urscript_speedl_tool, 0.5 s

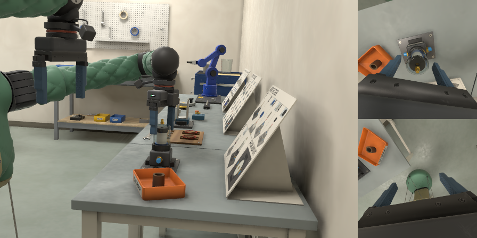R -247 105 825, 0 100 0, -41 0 -91, 110. L -41 240 1173, 0 100 0, 52 0 85, 81. Camera 1166, 1 17 98, 100 -5 0

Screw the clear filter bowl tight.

speedl(in_tool([0.000, 0.001, 0.000, 0.00, 0.00, 0.00]), a=5) # right
rq_move(0) # right
speedl(in_tool([0.064, 0.054, -0.157, 0.00, 0.00, -0.17]), a=5) # left
rq_move(0) # left
